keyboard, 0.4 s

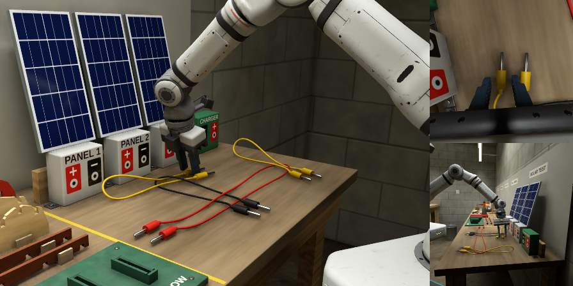R -52 353 1056, 16 94 32, 75 10 -66, 32. Camera 375, 1 26 96, 100 -3 0

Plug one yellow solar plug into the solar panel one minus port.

> f4 x32
